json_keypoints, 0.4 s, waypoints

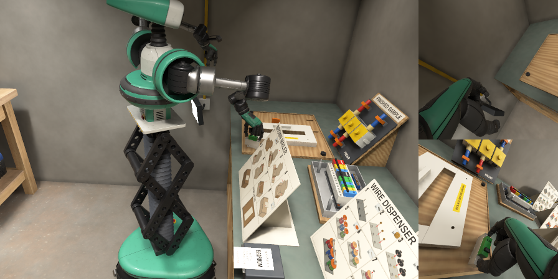R 442 -120 76, 0 0 -100, 56 -83 0, 37, tips 15 11 124, 15 83 125, 6 43 74, -10 40 66, -22 39 60. L 404 290 337, 1 -1 -100, -83 -56 0, 38, tips 15 -10 124, 16 -83 126, 7 -44 74, -10 -41 66, -21 -39 59. Base. Camera -393 -1241 826, 40 77 -49, 89 -45 3
{"right": {"points": [441.4, -120.4, 195.8, 426.0, -96.8, 75.8, 457.4, -143.9, 75.8], "thumb": [15.2, 11.5, 124.0], "index": [14.7, 82.8, 125.1], "middle": [6.0, 43.4, 74.2], "ring": [-10.1, 40.0, 66.4], "little": [-21.7, 38.9, 59.8]}, "left": {"points": [402.7, 290.8, 457.2, 379.8, 273.3, 337.2, 427.6, 306.0, 337.3], "thumb": [15.1, -10.5, 124.2], "index": [15.5, -82.9, 125.5], "middle": [6.6, -43.7, 74.3], "ring": [-9.7, -40.5, 65.7], "little": [-21.3, -38.5, 59.2]}, "base": [0.0, 0.0, 0.000]}

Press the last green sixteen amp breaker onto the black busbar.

{"right": {"points": [441.2, -120.3, 196.0, 428.7, -101.0, 76.0, 454.5, -139.5, 76.1], "thumb": [15.2, 18.9, 124.0], "index": [14.7, 74.7, 125.2], "middle": [6.0, 43.4, 73.6], "little": [-21.3, 38.9, 59.5]}, "left": {"points": [402.5, 290.9, 457.3, 379.6, 273.4, 337.3, 427.4, 306.1, 337.3], "thumb": [14.4, -10.1, 124.2], "index": [15.6, -83.6, 125.5], "middle": [6.6, -43.7, 74.4], "ring": [-9.7, -40.5, 65.2], "little": [-20.8, -38.6, 58.9]}}
